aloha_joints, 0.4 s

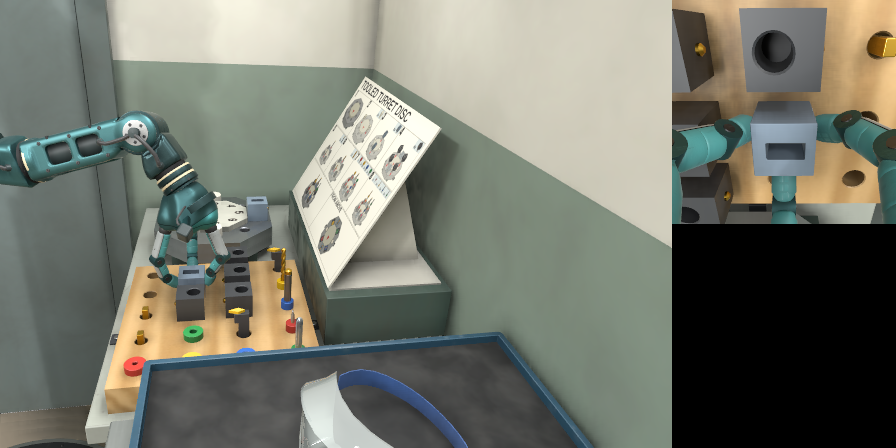R joints -5 -3 110 -16 -70 -156, 426 3 927, 0 0 -100, -95 32 0, 38, tips 0 -30 151, 26 15 152, -19 11 149. Torso joints 822. Base. Camera 636 -767 1387, 3 91 -42, 100 0 6
[-0.088, -0.047, 1.915, -0.275, -1.223, -2.720, 0.26, 0.000, -0.030, 0.151, 0.026, 0.015, 0.152, -0.019, 0.011, 0.149, 0.822, 0.000, 0.000, 0.000]

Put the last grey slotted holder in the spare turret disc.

[-0.090, -0.010, 2.063, -0.263, -1.399, -2.768, 0.16, 0.000, 0.000, 0.136, -0.010, -0.007, 0.127, 0.007, -0.005, 0.131, 0.823, 0.000, 0.000, 0.000]
